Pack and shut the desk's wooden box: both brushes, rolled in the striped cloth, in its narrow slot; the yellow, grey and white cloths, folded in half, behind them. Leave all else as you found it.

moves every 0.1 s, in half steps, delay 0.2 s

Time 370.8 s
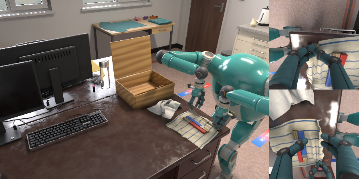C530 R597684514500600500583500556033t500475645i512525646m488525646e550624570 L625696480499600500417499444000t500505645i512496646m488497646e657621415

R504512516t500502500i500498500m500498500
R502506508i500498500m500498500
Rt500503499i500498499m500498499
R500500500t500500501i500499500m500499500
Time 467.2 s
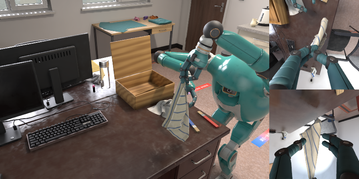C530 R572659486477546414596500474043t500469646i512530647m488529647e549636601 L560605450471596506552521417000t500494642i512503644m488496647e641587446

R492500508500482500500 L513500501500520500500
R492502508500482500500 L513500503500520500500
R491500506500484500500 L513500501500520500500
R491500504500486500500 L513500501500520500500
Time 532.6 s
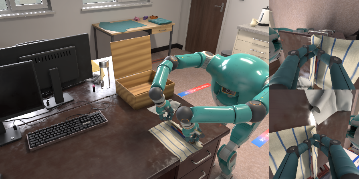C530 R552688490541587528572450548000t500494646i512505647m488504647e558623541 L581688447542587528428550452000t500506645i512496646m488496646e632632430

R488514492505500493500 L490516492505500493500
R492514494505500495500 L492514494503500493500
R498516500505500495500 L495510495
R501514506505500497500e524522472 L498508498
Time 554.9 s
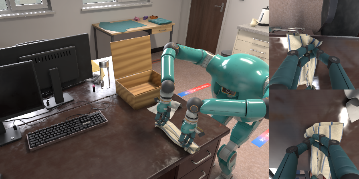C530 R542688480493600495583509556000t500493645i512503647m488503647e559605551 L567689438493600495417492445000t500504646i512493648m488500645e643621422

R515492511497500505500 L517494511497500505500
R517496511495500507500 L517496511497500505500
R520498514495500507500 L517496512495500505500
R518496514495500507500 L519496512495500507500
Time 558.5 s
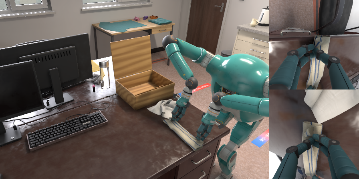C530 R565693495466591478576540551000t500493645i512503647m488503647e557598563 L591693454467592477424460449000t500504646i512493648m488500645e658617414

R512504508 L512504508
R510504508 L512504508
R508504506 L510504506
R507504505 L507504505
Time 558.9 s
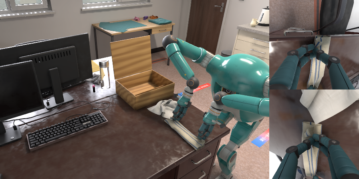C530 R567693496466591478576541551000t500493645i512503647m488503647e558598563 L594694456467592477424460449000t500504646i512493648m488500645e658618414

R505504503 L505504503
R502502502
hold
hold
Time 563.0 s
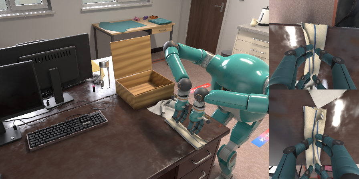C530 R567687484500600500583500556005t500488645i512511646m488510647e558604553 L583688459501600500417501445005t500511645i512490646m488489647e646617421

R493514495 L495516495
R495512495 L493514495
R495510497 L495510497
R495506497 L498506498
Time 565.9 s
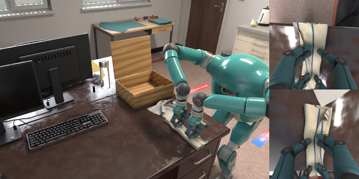C530 R566693483500600500583500556015t500483645i512515646m488516646e558607551 L582694458500600500417500445016t500517645i512485647m488485647e645620420

R505504503498500502500t500492501i500510501m500510502 L504502501498500502500t500508501i500494500m500495500
R505504505497500503500t500493501i500509501m500510502 L504504501499500504500t500507501i500494500
R505504505497500505500t500490501i500511501m500513502 L504504501497500505500t500507501i500492500m500494500
R505506505497500507500t500495500i500509501 L505504503495500505500t500506501i500495501
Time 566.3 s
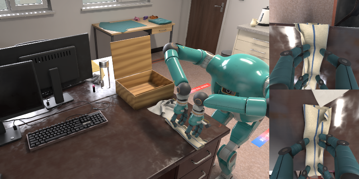C530 R567693484499600499583502556026t500478645i512521646m488520645e558606551 L583694459499600499417498445027t500525645i512481646m488481646e645620420

R505506505495500507500t500499499i500510500m500512501 L505504503495500505500t500507500i500496500m500491500
R503506505495500507500t500502500i500508501 L505504503495500507500t500505500i500498500m500491501
R503506505494500510500t500499500i500508501m500509501 L505504503496500509500t500506500i500496500m500489501
R505504505494500510500t500499500m500500499 L505504505494500510500t500503500i500497500m500495501
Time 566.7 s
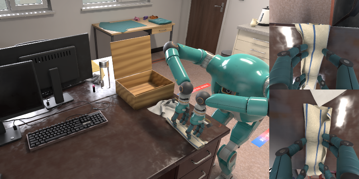C530 R568693484494600496583507555043t500471646i512531646m488531647e558605553 L584694460494600496417493445039t500531646i512475647m488476646e646619420

R505506505494500510500t500496500i500506501m500498500 L505504505494500508500t500505500i500495500m500497500
R505502503494500508500i500499500m500496500 L505502503495500507500t500499500m500500499
R505502503495500505500t500495500m500499500 L505502503497500507500t500501500i500495500m500498500
R505504503497500505500t500497500 L505504503497500505500t500499500
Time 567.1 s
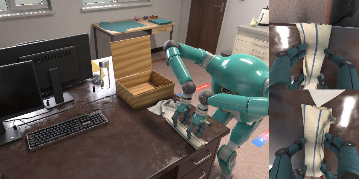C530 R569694485487599492582515555049t500469646i512537647m488534647e559603553 L585695460488599492418485445050t500536645i512471647m488469647e648619419

R505506503497500505500t500495500i500501500m500503500 L505506503497500503500t500501500i500495500m500495500
R505506503i500501500 L505506503498500502500t500501500
R502506502498500502500 L503506503
Lm500499500
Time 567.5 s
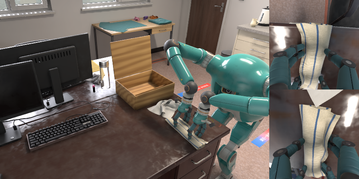C530 R570695486484598489582519554053t500465646i512535647m488534647e559601553 L586696461484598489418481446054t500537645i512466647m488466646e648619418

R500504500i500501500
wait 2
R500504500t500499500i500503500m500503500 L502504500i500497500m500499500
R502504502t500496500i500506500m500506500 L502504502t500502500i500495500m500497500
R502504502502500500500i500507500m500507500 L502504502
R505504503i500508500m500508500 L502502502t500504500i500493500m500495500
R505502503502500498500t500495500i500511500m500511500 L504502501500500498500m500495501
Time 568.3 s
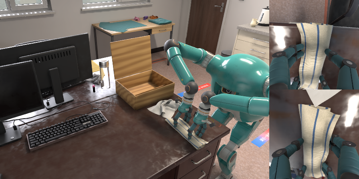C530 R570695486483598489582520554057t500462646i512536646m488535647e559601553 L586696461483598489418480446058t500538645i512464646m488464646e649619418

R505502505t500497500 L504500501t500505500i500492501m500494501
R505502503t500493500i500513500m500514499 L502498502502500498500t500503500i500493501m500494501
R505500503502500498500t500496500i500510500m500511499 L500494500t500503500i500492500m500493500
R503492503503500495500t500495500i500511500m500511499 L500490498503500495500t500501500i500494500m500496500
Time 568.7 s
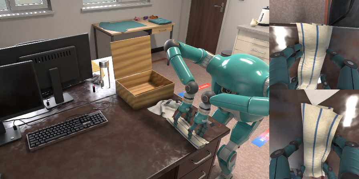C530 R571695487485598490582518554069t500457646i512543646m488543646e559601553 L587696461484598489418481446066t500542645i512459646m488460647e649619418

R499484504505500493500t500496500i500508500m500503500 L501484496505500493500t500502500i500499500
R497478505506500492500i500499500m500497501 L502480489504500491500i500502500m500500499
R495478507506500492500t500499500i500495500m500494501 L503478487504500491500i500503500m500501500
R494482510505500493500 L503484485505500493500
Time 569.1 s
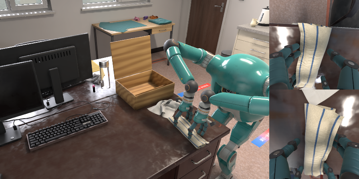C530 R572693488488599492582514555086t500451646i512555646m488555646e559601555 L587694461488599492418485445075t500545645i512452647m488454647e649618418

R492488512505500493500t500499499i500499500m500499500 L502490483505500495500i500500499
R487494513505500493500t500504500i500497501m500497501 L502492483505500495500i500501500
R485494514503500495500t500501500i500496500m500497500e495498515 L502494481505500495500
R481496517503500495500e496496517 L503496479503500495500
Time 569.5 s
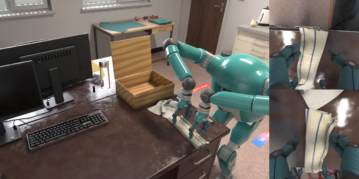C530 R571689490494600496583508555083t500450646i512551646m488550646e558601557 L588690458493600495417492445074t500546645i512455647m488455647e651617417

R482496519503500495500t500505500i500493500m500494500 L503496477503500493500
R480498519503500495500t500499500i500499500m500499500 L503498477
R481498517503500495500t500506500i500494500m500494500 L501498479501500496500t500499500i500501500
R486500511t500499500i500501500m500501500 L500498484502500498500
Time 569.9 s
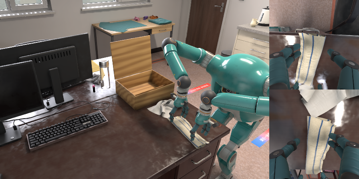C530 R567688493498600498583503556077t500453646i512547646m488546647e556601561 L589689454498600498417497445074t500546645i512455647m488455647e653617416

R489500507502500500500 L500500490502500498500
L501500494
hold
hold
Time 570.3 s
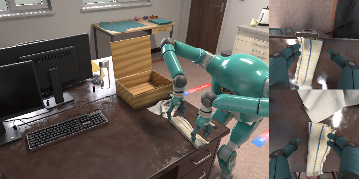C530 R564688496500600500583500556073t500454646i512545647m488544647e555602564 L589688450500600499417500445073t500545645i512456647m488455647e654618415

hold
R503502503500502500500 L500502500
R508502506500506500500t500499500i500501500m500501500 L502506502500502500500m500501500
R512506509500510500500 L505508503
R515510511500512500500t500498500i500502500m500502500 L505510503500504500500
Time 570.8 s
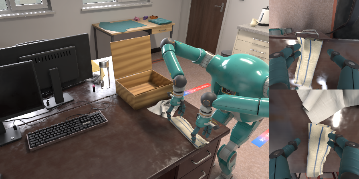C530 R564689497500600500584500555075t500453646i512546647m488545647e555602564 L589689450500600499417500445073t500545645i512456647m488455647e654618415

R512512509500514500500 L502514502500506500500
R510514508500514500500i500501500 L502516502500506500500
R507518505500510498500 L500518500
R502520502e501502494 L500518500
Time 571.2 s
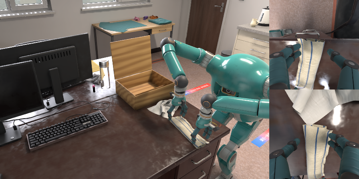C530 R567691499500600500589500546078t500452646i512547647m488547647e555602565 L590691450500600500415500448073t500545645i512456647m488456647e654619415

R500520500e500504492 L500518500
R500518500 L500518500
R500516500 L500516500
R500512500 L500512500
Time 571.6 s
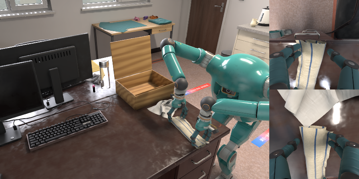C530 R568695499501600500590499543079t500451646i512547647m488547647e555603564 L590695450500600500414500449073t500545645i512456647m488456647e654621415

hold
hold
R500500500
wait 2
R500502500 L500502500
R500504500
R500504500 L500504500
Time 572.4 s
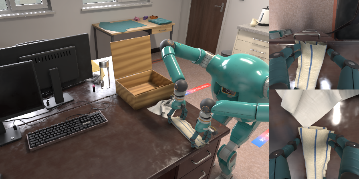C530 R568697499501600500590499543079t500451646i512547647m488547647e554604563 L590697450500600500414500449073t500545645i512456647m488456647e653622415

R500504500 L500506500
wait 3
R500504500 Lm500501500
Li500501500
Rm500501500
hold
hold
Rt500505500i500495500m500495500 Lt500495500i500505500m500505500
hold
Ri500495500m500495500 Lt500495500i500505500m500505500
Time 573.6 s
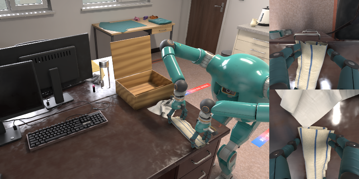C530 R568697499501600500590499544079t500451646i512547646m488547646e554605563 L590698450501600500414501449072t500545645i512456646m488456647e653622415

Rt500502500i500495500m500495500 Lt500495500i500505500m500505500
Rt500504500i500495500m500495500 Lt500495500i500505500m500505500
Rt500504500i500495500m500495500 Lt500495500i500505500m500505500
Rt500504500i500495501m500495501 Lt500495500i500505500m500505500
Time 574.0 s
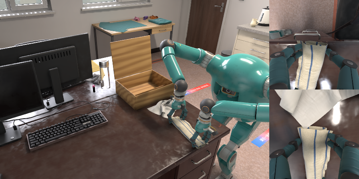C530 R568697499501600500590499543070t500456646i512543646m488543646e554605563 L590698450501600500414501449062t500540645i512460646m488460646e653622415

Rt500505500i500495501m500495501 Lt500495500i500505500m500505500
Rt500505500i500495500m500495500 Lt500495500i500505500m500505500
Rt500505500i500495500m500495500 Lt500495500i500505500m500505500
Rt500505500i500495500m500495500 Lt500495500m500505500
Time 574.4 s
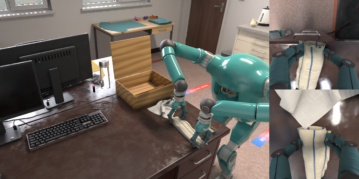C530 R568697499501600500590499544062t500461646i512539647m488539647e554605563 L590698450501600500414500449052t500534646i512465646m488465646e653622415

Rt500505500i500495500m500495500 Lt500495500i500504501
Rt500505500i500495500m500495500 Lt500495500i500504501m500504501
Rt500505500i500495500m500495500 Lt500495500i500504500m500504500
Rt500505500i500495500m500495500 Lt500495500i500505500m500505500
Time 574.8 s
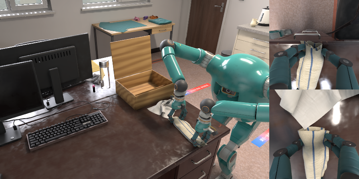C530 R568697499501600500590499544051t500467646i512535647m488535647e554605563 L590698450501600500414500449042t500528646i512469646m488469646e653622415

Rt500506500i500495500m500495500 L498504498t500495500i500505500m500505500
Rt500506500i500495500m500495500 Lt500495500i500505500m500505500
Rt500506500i500495500m500495500 Lt500495500i500505500m500505500
Rt500506500i500495500m500495500 Lt500495500i500505500m500505500
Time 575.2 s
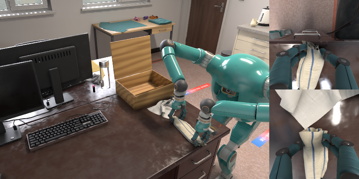C530 R568697499501600500590499543041t500472646i512530647m488530646e554605563 L590698450501600500414500449032t500522646i512474646m488473646e653622415

Rt500506499i500495500m500495500 Lt500495500i500504500m500505500
Rt500506499i500495500m500495500 Lt500495500i500504500m500505500
R500502500t500506500i500495500m500495500 Lt500494500i500504500m500505500
R498504500t500505500i500495500 Lt500494500i500504500m500505500
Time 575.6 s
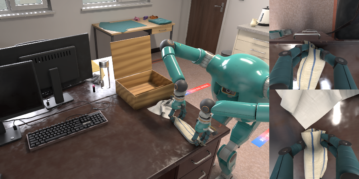C530 R568697499501600500590499543030t500478646i512525646m488525646e554605563 L590698450501600500414500449022t500517646i512479646m488477646e653622415

Rt500505500i500495500m500495500 Lt500494499i500504500m500505500
Rt500505500i500495500 Lt500494499i500504500m500505500
Rt500505500i500496500m500495500 Lt500494499i500504500m500505500
Rt500506500i500495500m500495500 Lt500495500i500504500m500505500
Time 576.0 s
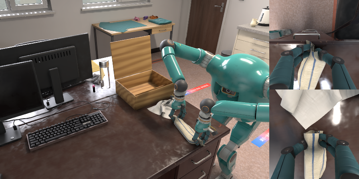C530 R568697499501600500590499543020t500484646i512520646m488521646e554605563 L590698450500600500414500449012t500511646i512484646m488481647e653622415

R500504500t500506499i500495500m500495500 Lt500495500i500505500m500506500
Rt500506499i500495500m500495500 Lt500495500i500505500m500506500
Rt500506500i500495500m500495500 Lt500495499i500505500m500506499
Ri500495500m500495500 Li500505500m500501499
